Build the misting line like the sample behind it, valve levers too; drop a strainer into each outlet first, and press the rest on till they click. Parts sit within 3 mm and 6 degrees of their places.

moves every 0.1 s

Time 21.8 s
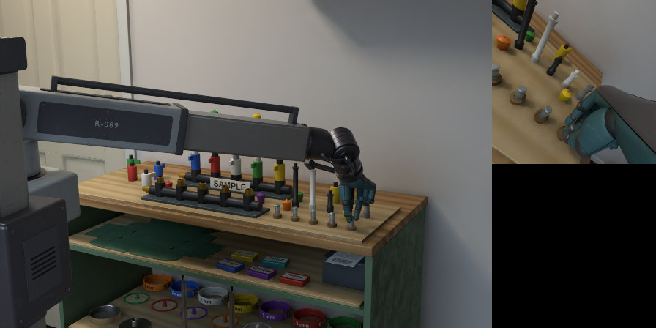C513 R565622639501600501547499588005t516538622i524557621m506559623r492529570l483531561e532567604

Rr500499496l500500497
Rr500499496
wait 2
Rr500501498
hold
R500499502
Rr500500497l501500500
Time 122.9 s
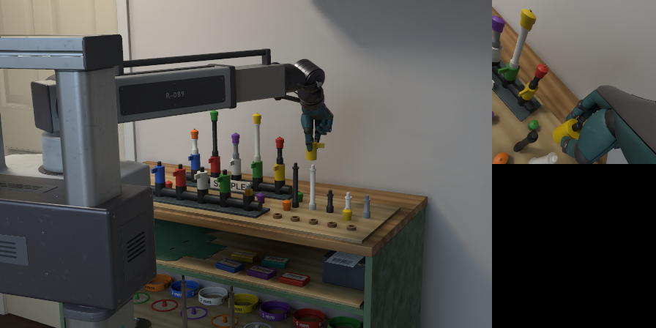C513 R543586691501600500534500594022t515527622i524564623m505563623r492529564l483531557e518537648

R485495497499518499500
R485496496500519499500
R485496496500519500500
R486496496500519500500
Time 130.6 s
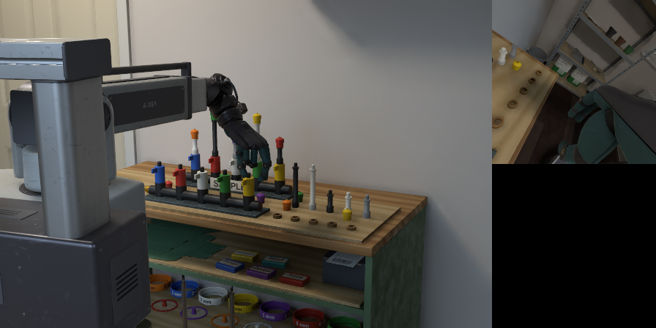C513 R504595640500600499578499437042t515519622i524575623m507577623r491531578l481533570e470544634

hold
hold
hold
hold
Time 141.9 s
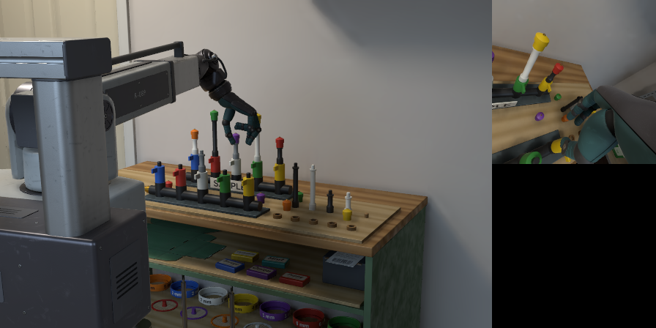C513 R498582687497600495598504521029t515526621i524569623m506569622r491531578l482532570e465532656

R552508486501500499500
R552508486501500498500
R551509486502500498500
R551511486
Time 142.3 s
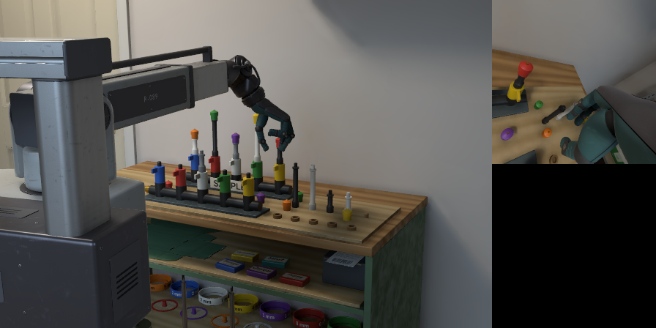C513 R520586681498600497598502521029t515526621i524569623m506569622r491531579l482532570e484536651

R551513486501500499500
R550514486
R549515486501500499500
R549518486
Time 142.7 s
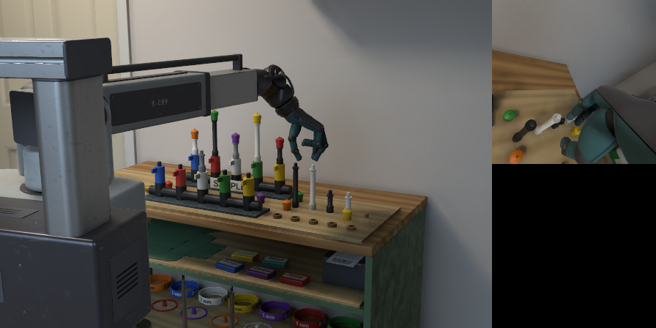C513 R542592675499600498598502521029t515526621i524569623m506569622r491531579l482532570e503541646

R548520487501500499500
R545524488
R541529489501501498500
R529529492
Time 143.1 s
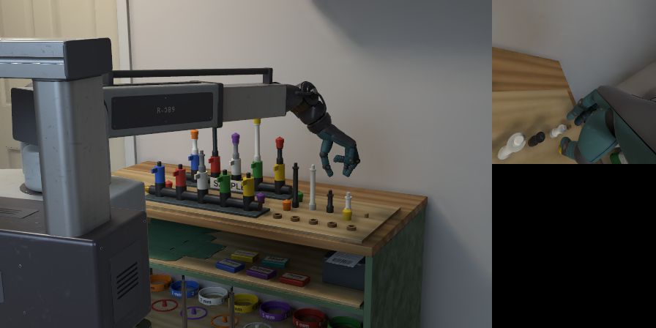C513 R562602670499600499598501521029t515526621i524569623m506569622r491531579l482532570e520550642

R517526495501500499500t500500501
R507515498
hold
hold
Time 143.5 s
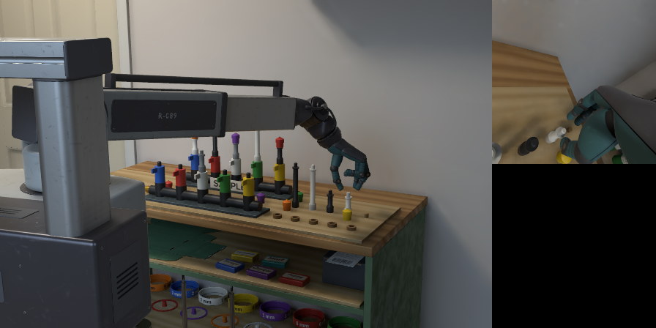C513 R567609669500600500598500521029t515526622i524569623m506569622r491531579l482532570e524556641

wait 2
R500500501
R499500501
hold
R499500501
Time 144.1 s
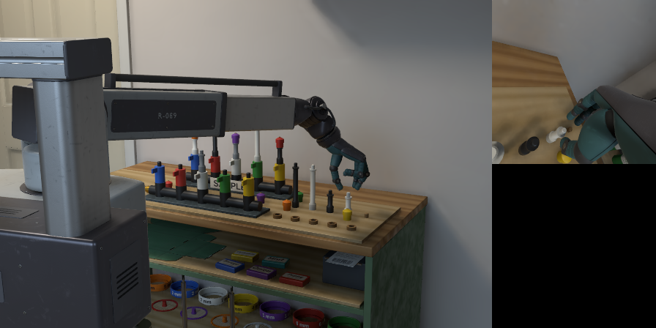C513 R566609669500600500598500521029t515526622i524569623m506569622r491531579l482532570e523556641

hold
hold
hold
R501514501t500504500i500494500m501498501
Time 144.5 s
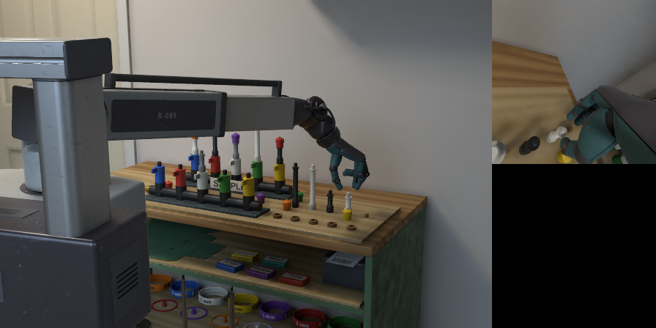C513 R566610669500600500598500521028t515526622i524569623m506569622r491531579l482532570e523556641

R501528502499500500500t500506499i500493499m501496500
R501530502t500506500i500492499m500496500
R500524502t500505500i500495499m500495500
R500514501t500504500m500495500
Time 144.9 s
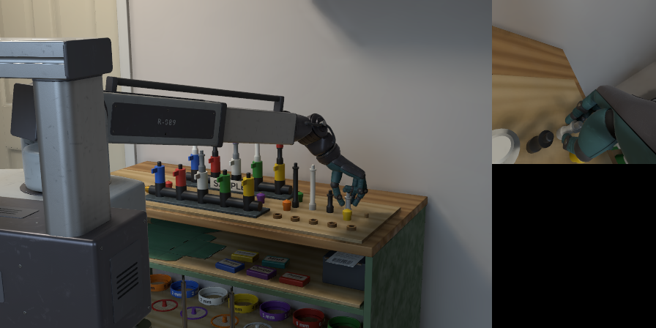C513 R566622670500600500598500521015t515532622i524560622m506564623r491531579l482532570e524566642

Rt500505500i500498500m500495500
Rt500504500m500495500
Rt500504500m500495500
Rt500500499i500497500m500498500
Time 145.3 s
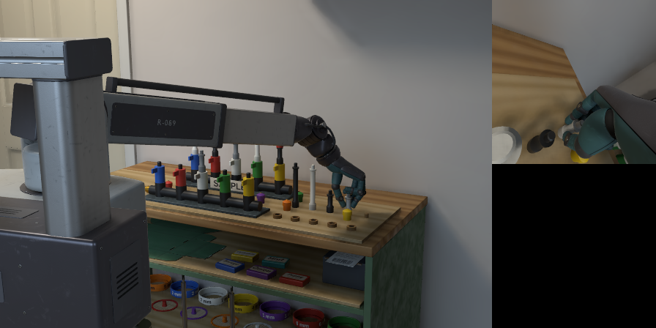C513 R566622670500600500598500521009t515535623i524559622m507559623r491531579l482532570e524567642

Rt500505498i499498500m500498499r500500499
Rt501512495i499495499m499495497r500499496l501500498
Rt502519492i498493498m499492496l502499496
Rt501513495i499495498m500495497r500499496
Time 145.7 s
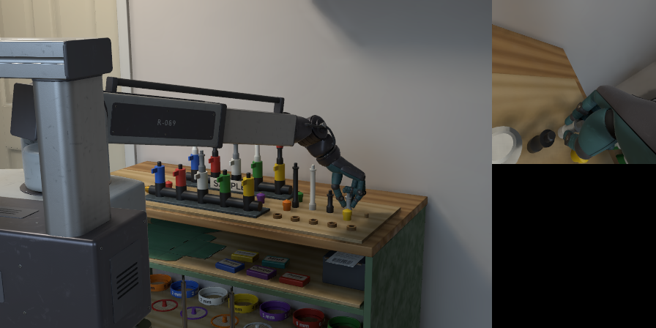C513 R566622670500600500598500521006t515537621i524558622m506558622r491531576l483531567e524567642

Ri499496499m500495498r500499496l502499496
Rr500499496l501499496
Rt501511496i499495499r500499496l501499496
Rr500499496l501499496
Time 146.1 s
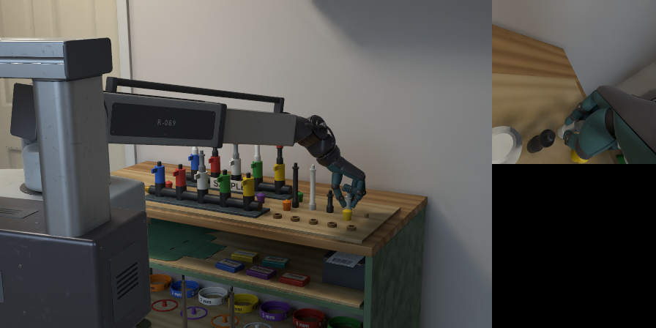C513 R566622670500600500598500521006t515537621i524558622m506558623r492529572l484530562e524567642

Rr500499496l501500497
Rr500499496
R500497500r500499496l500501498
R500493500
R500488501r500500496l500501499
